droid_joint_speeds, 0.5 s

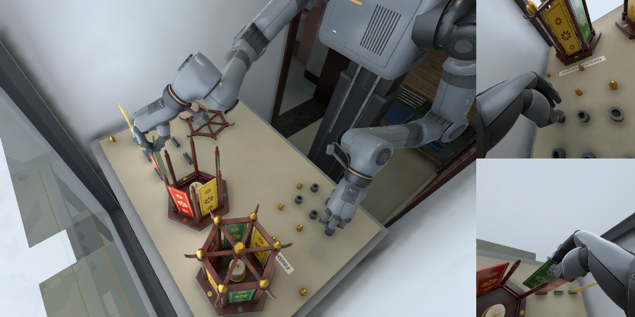R joints 52 12 -35 70 1 -84 64, 736 -86 255, 12 -4 -99, 91 -40 12, 0, tips 16 40 123, 24 54 125, 6 54 124, -13 42 57. L joints -21 17 -18 126 -15 -74 45, 422 274 86, 0 -1 -100, -90 -43 1, 13, tips 16 -32 123, 25 -62 124, 6 -62 125, -13 -40 66. Torso joints 749. Base. Camera 827 353 748, -39 -47 -79, -80 60 4

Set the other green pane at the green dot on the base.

[0.12, -0.05, -0.32, -0.22, 0.11, 0.04, 0.35, 1.00, 0.000, 0.000, 0.000, 0.000, 0.000, 0.000, 0.000, 0.000, 0.000, 0.000, 0.000, 0.000, 0.00, 0.00, 0.00, 0.00, 0.00, 0.00, 0.00, 0.86, 0.000, 0.000, 0.000, 0.000, 0.000, 0.000, 0.000, 0.000, 0.000, 0.000, 0.000, 0.000, 0.000, 0.000, 0.000, 0.002]
